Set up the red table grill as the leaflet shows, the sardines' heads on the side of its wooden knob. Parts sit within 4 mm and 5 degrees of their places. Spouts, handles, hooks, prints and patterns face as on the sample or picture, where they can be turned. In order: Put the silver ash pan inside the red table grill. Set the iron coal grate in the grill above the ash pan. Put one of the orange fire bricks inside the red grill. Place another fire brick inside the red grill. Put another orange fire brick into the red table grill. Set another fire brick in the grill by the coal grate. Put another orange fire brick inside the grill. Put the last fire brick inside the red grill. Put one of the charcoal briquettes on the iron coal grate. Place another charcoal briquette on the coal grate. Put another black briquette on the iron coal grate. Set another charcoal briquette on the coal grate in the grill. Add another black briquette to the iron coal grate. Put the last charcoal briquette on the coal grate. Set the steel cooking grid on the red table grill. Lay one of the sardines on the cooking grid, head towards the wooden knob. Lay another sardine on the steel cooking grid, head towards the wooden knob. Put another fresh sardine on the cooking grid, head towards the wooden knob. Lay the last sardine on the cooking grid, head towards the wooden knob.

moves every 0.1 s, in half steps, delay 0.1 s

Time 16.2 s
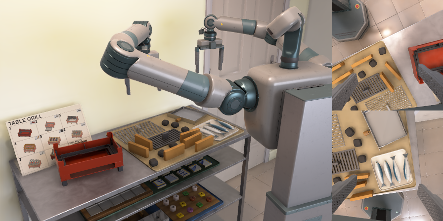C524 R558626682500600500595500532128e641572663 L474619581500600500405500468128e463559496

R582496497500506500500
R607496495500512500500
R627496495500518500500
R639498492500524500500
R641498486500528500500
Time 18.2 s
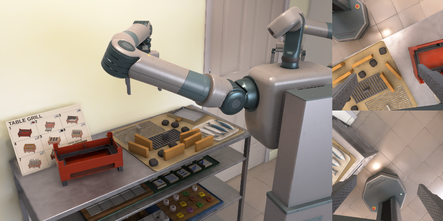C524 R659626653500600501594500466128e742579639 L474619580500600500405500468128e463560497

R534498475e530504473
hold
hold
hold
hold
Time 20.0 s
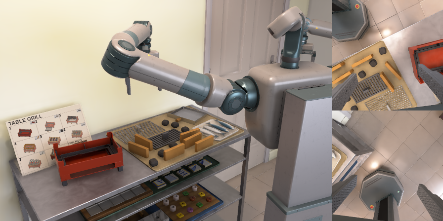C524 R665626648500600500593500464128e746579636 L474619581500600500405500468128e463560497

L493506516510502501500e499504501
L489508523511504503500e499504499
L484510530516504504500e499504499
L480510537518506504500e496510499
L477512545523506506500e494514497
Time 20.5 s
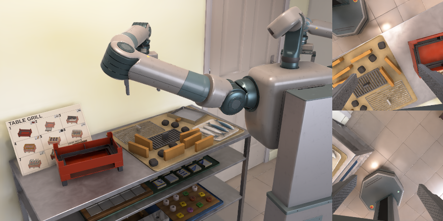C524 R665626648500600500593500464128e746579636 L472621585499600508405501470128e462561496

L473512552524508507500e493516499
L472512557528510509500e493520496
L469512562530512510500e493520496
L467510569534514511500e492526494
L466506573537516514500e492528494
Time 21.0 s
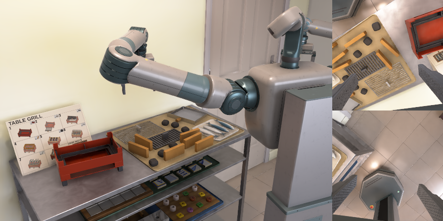C524 R665626648500600500593500464128e746579636 L466624597495596526403501477128e461566495

L464500578538518516500e490530493
L464496581541520518500e489534494
L464492583542522520500e489536494
L469486585545524523500e489538494
L472480585545526526500e489540494
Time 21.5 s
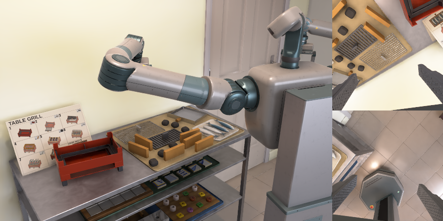C524 R665626648500600500593500464128e746579636 L457624617489582556401492492128e459572494

L479474583548528528500e489542497
L486468582549530530500e489544497
L497462579549532533500e487548499
L508458574552534535500e489548503
L520454568552536538500e489548503
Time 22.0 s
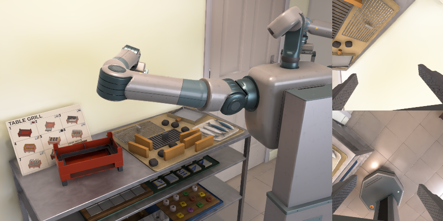C524 R665626648500600500593500464128e746579636 L454618633490558581404473507128e456581493

L534450559554540540500
L544444552554540543500
L549438547559542548500
L551430543564540555500
L547424538569538564500
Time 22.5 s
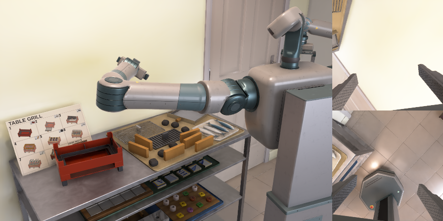C524 R665626648500600500593500464128e746579636 L462606646506516599425436515128e454593495

L545424537571534571500
L549430535572528575500e483612565
L562440537569526578500
L578452538569524581500
L600468538568524582500e494590607
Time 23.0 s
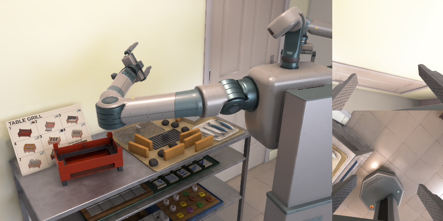C524 R665626648500600500593500464128e746579636 L472593654528479594466407489128e451615508

L620486538566526581500
L637500536565528582500
L648514536563530584500e510550634
L658530534562530585500e515534640
L664544532561534586500e519518641
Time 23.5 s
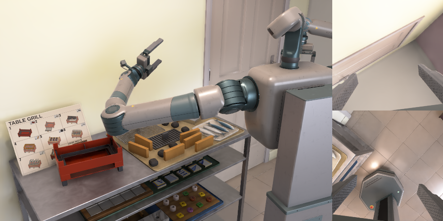C524 R665626649501600500593499464128e746579636 L501592663567467567520422441128e452628534

L664560529559536585500e525506644
L658570526556538585500e531492644
L647580523554540585500e535480637
R503498497 L634588522551542585500e541468637
L617594519549544584500e545456633
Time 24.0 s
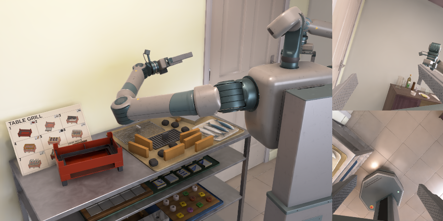C524 R665626649501600500593499464128e746579636 L531606669592493537533467412128e458627564

L599594520546544584500e549448626
L578592519542544582500
L557588520538544581500
L535582521534544579500
L517570523531542576500
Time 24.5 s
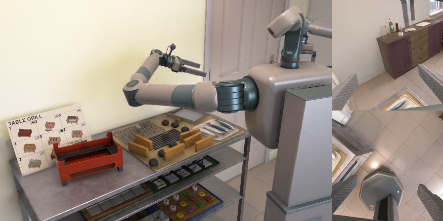C524 R665626649501600500593500464128e746579636 L550626674590542511507513401128e469616588

L500558525528540574500
L487546527522538571500
L476532527520536568500
L467520527517532565500
L460508525513528561500
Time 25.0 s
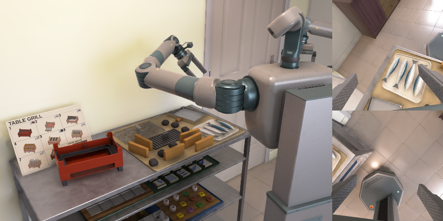C524 R665626649500600500593500464128e746579636 L549637680559581500467524409128e481601603

L458496523511524557500
L456488521508522554500e554446537
L459482518507520547500e549454533
L462478515506516542500e547458530
L466474514504512538500e542464526
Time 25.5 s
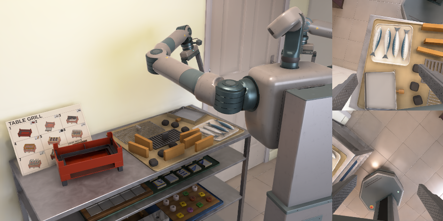C524 R665626649500600500593500464128e746579636 L540636685523597499444512418128e491589610

L470476510503510531500e535468518
L475476508503508525500e531474517
L479482504503506520500
L484484501501504516500
L492490500
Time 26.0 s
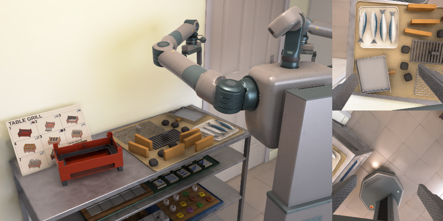C524 R665626649500600500593500464128e746579636 L535632688502600500437501422128e497583613

hold
hold
hold
hold
L497498494
L496496493
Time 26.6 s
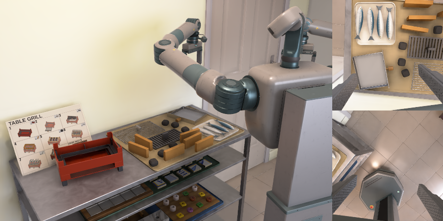C524 R665626649500600500593500464128e746579636 L534631688500600500437500422128e497582613

hold
hold
L499498496
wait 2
L493516504
L489536514500500500484
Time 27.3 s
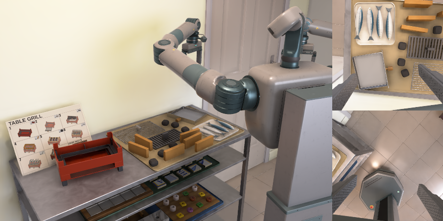C524 R665626649500600500593500464128e746579636 L534632688500600500437500422128e497582613

L482568527
L476592538500500500473
L472614542
L473626541501500501480
L476634535
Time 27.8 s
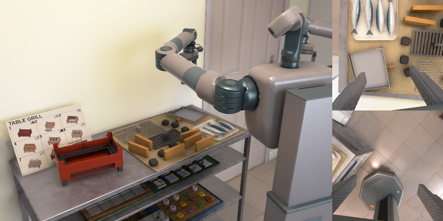C524 R665626649500600500593500464128e746579636 L529651696500600499437499422070e499593617

L479638532503498500479
L483642525
L486642520503498500481
L489640514
L490634510501500501493
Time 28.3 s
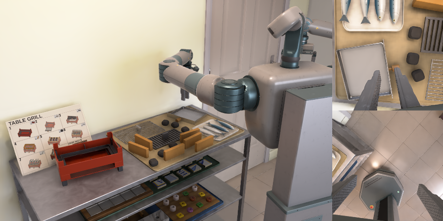C524 R665626649500600500593500464128e746579636 L526681702500600500438500422030e503610619

L493616504
L497594500
L499564499
L500542497
L499520496
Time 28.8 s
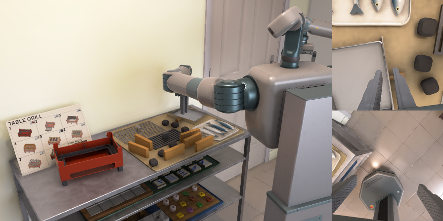C524 R665626649500600500593500464128e746579636 L525701703500600500438500422023e507620620

hold
hold
hold
L500512500
L500528500501498499500
L500544500
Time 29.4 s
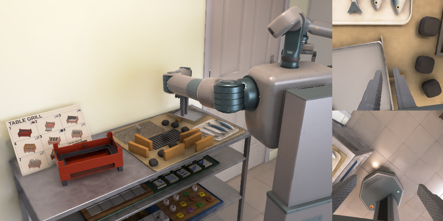C524 R665626649500600500593500464128e746579636 L525703703500600500438500422023e508622620

L499550499
L500544497
L499532496
L499516496
L499508496500500500477
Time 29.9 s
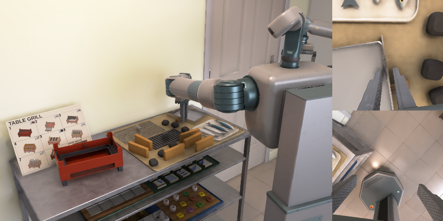C524 R665626649500600500593500464128e746579636 L525712703500600500438500421023e510627621

hold
hold
L500498497
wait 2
L499480496
L497458492
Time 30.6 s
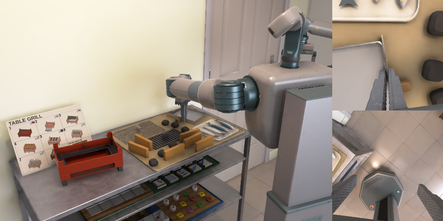C524 R665626649500600500593500464128e746579636 L525713703500600500438500421006e511627621

L489430475
L479412453501498499500
L465408425501494499500
L455416404501490499500
L448430388501486499500
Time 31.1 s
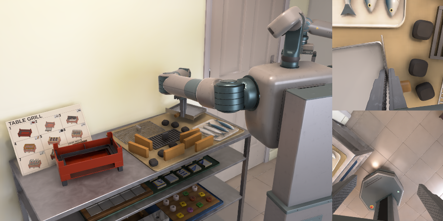C524 R665626649500600500593500464128e746579636 L522699695499600500440500420006e494618612

L447442381501482499500
L444452378500478497500
L444458375500478497500
L442464374500476497500
L442468374501476499500
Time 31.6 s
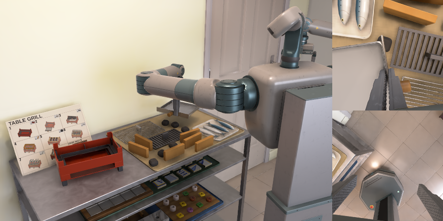C524 R665626649500600500593500464128e746579635 L510689671500600501451500413006e471613591

L442470374501476499500
L442474374501476499500
L444476373500478500500
L444478373500478500500
L444478373500476500500
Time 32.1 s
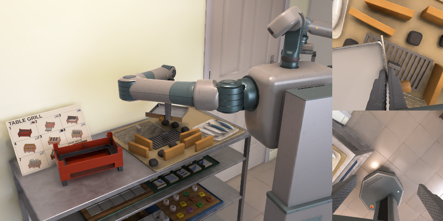C524 R665626649500600500593500464128e746579635 L498684645500600501467501406006e457611566

L442478374501476499500
L442480374501476499500e465482366
L442480374501476499500
L444482373500476500500
L444480373500476500500
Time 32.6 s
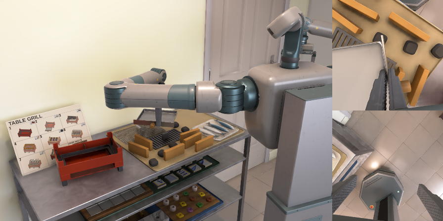C524 R665626648500600500593500464128e746580636 L484680616500600501486502401006e449608537

L444480373500478500500
L444480375501478501500
L444482375501478501500
L444482375501476501500
L444482375501476501500
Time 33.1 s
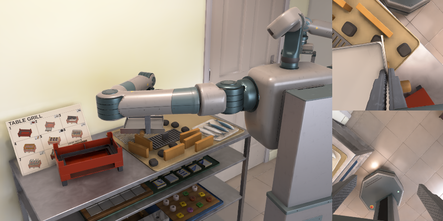C524 R665626648500600500593500464128e746580636 L472676589500600502502502400006e451606505

L445480377501476501500
L447480375501478501500
L447480375500478500500
L444482375500476500500e558492377
L444480375501476501500e565494384
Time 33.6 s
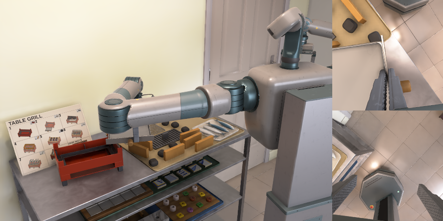C524 R665626648500600500593500464128e746580636 L461673565500600502518502402006e461603476

L444482375501476501500e570496388
L445480377501478501500e570500400
L445480377501478501500
L445482377500480503500
L445496377500482503500
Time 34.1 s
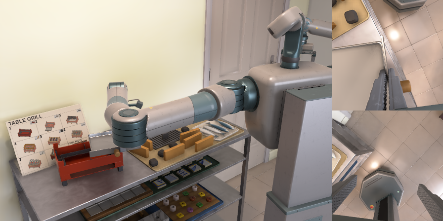C524 R665626648500600500593500464128e746579636 L448670539500600503534502406006e476602455

L449516384500486503500
L461554409500490503500e547510453
L475590438500494503500e527520473
Re499502501 L489616469e507524493
Re499500501 L496624487e494522506
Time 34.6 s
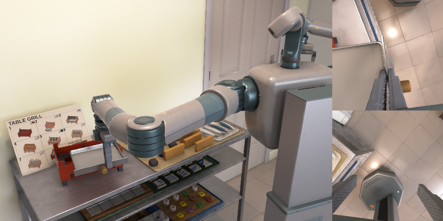C524 R665626648500600500593500464128e746579636 L439680519500600502542502409006e484604446

L500616497e489520511
L501600499e487520513
L503572500
L504546499
L503522500
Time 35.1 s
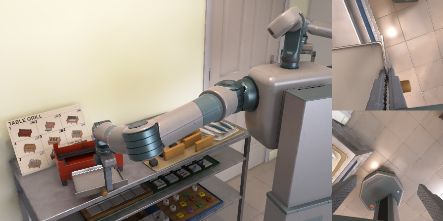C524 R665626648501600500593499464128e746580636 L439704518499600502542502409006e481607449

hold
L503498500
hold
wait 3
L504494501503500503500
L506494503
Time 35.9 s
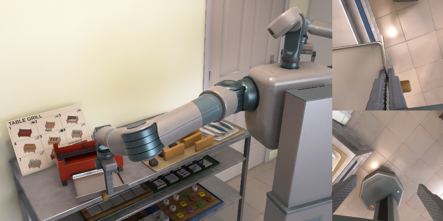C524 R665626648501600500593499464128e746580636 L439705518499600502542502409006e481607449

hold
hold
hold
L500496497
L499496499499500501500
L494496508
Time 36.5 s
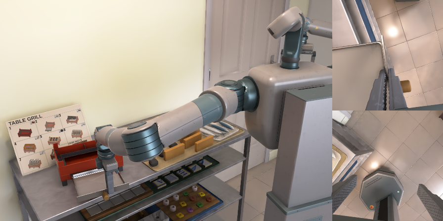C524 R665626648501600500593499464128e746580636 L439705519499600503542503409006e481607449

L491496520
L489496528
L489496528
L493494518
L497494508
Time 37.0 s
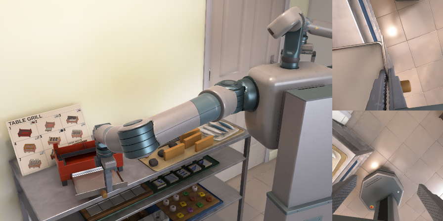C524 R665626649501600500593499464128e746580636 L437705523499600501542502409006e477607453

hold
hold
L493496518e487508516
L482496541e472510534
L472496565e455510556
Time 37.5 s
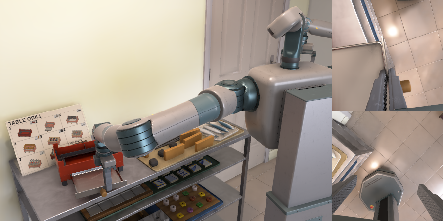C524 R665626648500600500593500464128e746580636 L436705525499600501542502409006e475608456

L466496576e450506564
L463496582e448502572
L464496581e449502576
L466496579e453502575
L467496575e459498569
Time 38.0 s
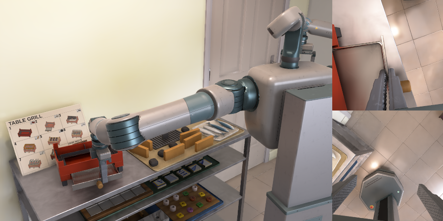C524 R665626649501600500593499464128e746579636 L428706541499600501542501409006e464608471

L473496561e469498556
L482494544e479498541
L490494524e487504527
hold
hold
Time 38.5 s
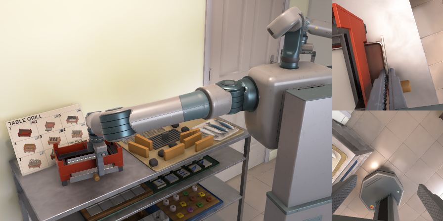C524 R665626648501600500593499464128e746579636 L423706552499600501542501409006e459608479

hold
hold
hold
L503496500501500501511
hold
hold
